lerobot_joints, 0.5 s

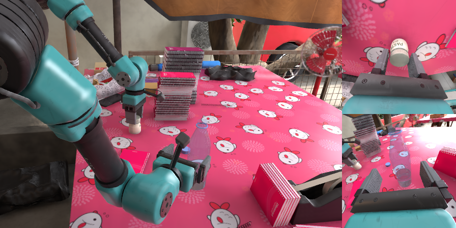R joints 14 49 111 -60 -62 2, 738 -237 136, 74 67 -7, 67 -74 0, 93. L joints -9 53 92 -30 42 -6, 695 160 63, 0 0 -100, -63 -77 0, 48. Camera 470 -770 550, 33 83 -44, 94 -35 5
{"right_j1.pos": 13.7, "right_j2.pos": 49.5, "right_j3.pos": 110.6, "right_j4.pos": -59.9, "right_j5.pos": -61.5, "right_j6.pos": 2.5, "right_grip.pos": 98, "left_j1.pos": -9.2, "left_j2.pos": 53.5, "left_j3.pos": 91.7, "left_j4.pos": -30.1, "left_j5.pos": 42.5, "left_j6.pos": -6.2, "left_grip.pos": 51}

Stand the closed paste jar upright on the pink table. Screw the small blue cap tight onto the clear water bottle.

{"right_j1.pos": 13.6, "right_j2.pos": 49.5, "right_j3.pos": 110.6, "right_j4.pos": -59.7, "right_j5.pos": -61.5, "right_j6.pos": 2.4, "right_grip.pos": 98, "left_j1.pos": -9.8, "left_j2.pos": 52.4, "left_j3.pos": 91.4, "left_j4.pos": -29.3, "left_j5.pos": 43.8, "left_j6.pos": -7.1, "left_grip.pos": 57}
